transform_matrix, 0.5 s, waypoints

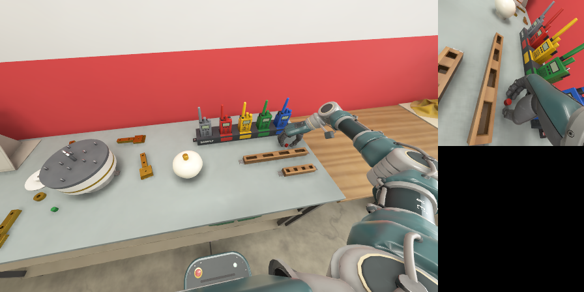R 547 -432 815, 0 0 -100, 35 94 0, 27, tips 15 26 124, 24 68 125, 6 68 125, -10 40 66, -21 39 59. Base. Head -9 50. Camera 129 -18 1377, 63 -10 -77, -16 -99 0
matrix: -0.938 0.346 -0.001 0.547 0.346 0.938 0.000 -0.432 0.001 0.000 -1.000 0.815; gripper: 0.027; thumb: 0.015 0.026 0.124; index: 0.024 0.068 0.125; middle: 0.006 0.068 0.125; ring: -0.010 0.040 0.066; little: -0.021 0.039 0.059
base: 0.000 0.000 0.000
head: -0.161 0.874

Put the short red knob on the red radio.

matrix: -0.941 0.338 0.007 0.547 0.338 0.941 -0.003 -0.432 -0.007 0.000 -1.000 0.815; gripper: 0.017; thumb: 0.015 0.031 0.124; index: 0.024 0.064 0.125; middle: 0.006 0.063 0.125
